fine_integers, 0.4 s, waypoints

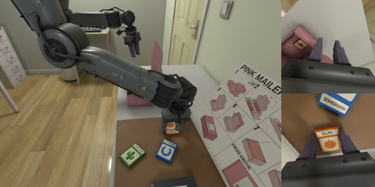R 479 -289 24, 0 14 -99, -100 1 0, 58. L 370 204 155, 17 -1 -98, 72 68 12, 30. Base. Camera 308 -689 495, 9 81 -58, 99 -10 0
47937,-28859,2373,-21343,21627,1484,5798,36962,20418,15531,11832,27326,919,3012,0,0,0

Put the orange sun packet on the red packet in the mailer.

47855,-28801,2772,-21346,21628,1489,5212,36960,20419,15534,11831,27326,919,3012,-1,0,0
